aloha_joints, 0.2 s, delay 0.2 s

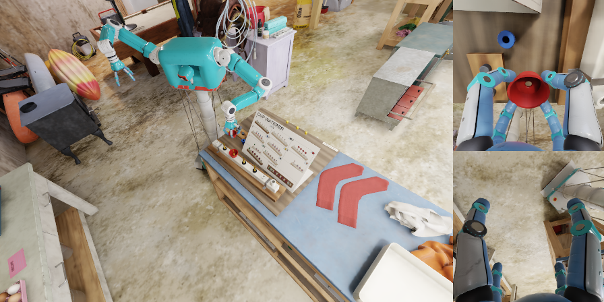R joints -5 127 24 118 131 -85 -54, 309 -374 1236, 1 1 -100, 1 100 1, 126, tips 0 -73 123, 72 0 123, 0 72 123, -72 0 123. L joints 21 63 -27 111 -115 94 52, 381 392 924, 1 0 -100, 97 25 1, 51, tips 0 32 123, 32 0 123, 0 -33 123, -33 0 123. Torso joints 539. Base. Camera 1193 757 1849, -55 -30 -78, -32 94 -14
[0.367, 1.094, -0.467, 1.945, -2.004, 1.640, 0.909, 0.41, 0.000, 0.032, 0.123, 0.032, 0.000, 0.123, 0.000, -0.033, 0.123, -0.033, 0.000, 0.123, -0.086, 2.224, 0.415, 2.065, 2.280, -1.476, -0.947, 1.00, 0.000, -0.073, 0.123, 0.072, 0.000, 0.123, 0.000, 0.072, 0.123, -0.072, 0.000, 0.123, 0.539, 0.000, 0.000, 0.000]

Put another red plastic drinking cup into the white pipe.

[0.666, 1.081, -0.525, 1.766, -1.878, 1.762, 0.877, 0.29, 0.000, 0.027, 0.121, 0.024, 0.000, 0.121, 0.000, -0.026, 0.121, -0.025, 0.000, 0.121, -0.086, 2.222, 0.414, 2.066, 2.278, -1.475, -0.946, 1.00, 0.000, -0.073, 0.123, 0.072, 0.000, 0.123, 0.000, 0.072, 0.123, -0.072, 0.000, 0.123, 0.540, 0.000, 0.000, 0.000]
